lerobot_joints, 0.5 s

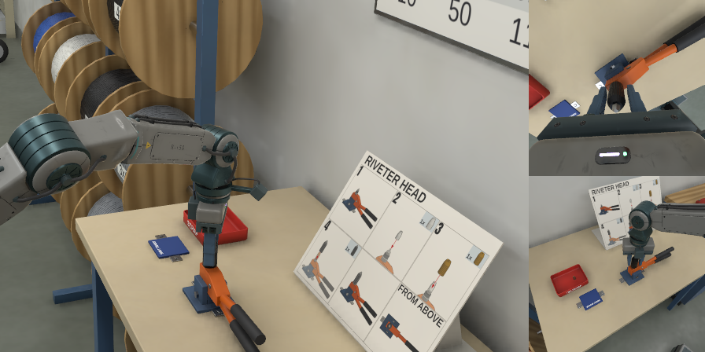R joints 25 51 35 64 -28 73 -126, 698 -84 953, -1 0 -100, -73 -69 0, 37. Torso joints 487. Camera -161 -1103 1703, 64 66 -40, 73 -68 6
{"j1.pos": 24.8, "j2.pos": 51.2, "j3.pos": 34.7, "j4.pos": 64.1, "j5.pos": -27.6, "j6.pos": 72.6, "j7.pos": -125.8, "grip.pos": 34, "t1.pos": 486.6}

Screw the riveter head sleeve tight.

{"j1.pos": 25.0, "j2.pos": 51.2, "j3.pos": 35.0, "j4.pos": 64.5, "j5.pos": -27.8, "j6.pos": 72.3, "j7.pos": -127.3, "grip.pos": 34, "t1.pos": 486.7}
